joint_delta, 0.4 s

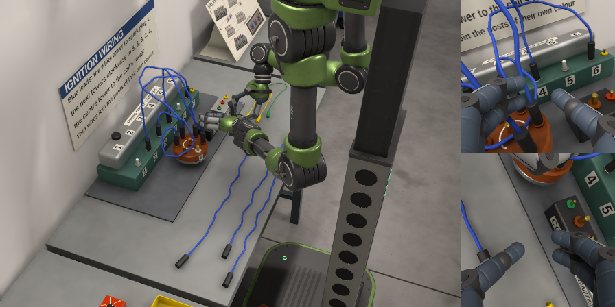R joints 14 -18 106 28 -104 -6, 380 -173 114, 49 37 -79, 86 -34 37, 29, tips 0 -23 146, 12 22 146, -12 22 146. L joints -43 -15 88 62 -12 17, 458 -67 158, 95 -23 -22, -29 -90 -33, 27, tips 0 23 146, 12 -21 146, -12 -21 147. Torso joints 824. Base. Camera -192 1327 1420, 27 -68 -68, -93 -37 0

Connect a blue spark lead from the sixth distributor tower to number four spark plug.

R348503512368473631501t500499500i500501500m500500500 L752478578339163474501t500500500i500500500m500498500 B500500499
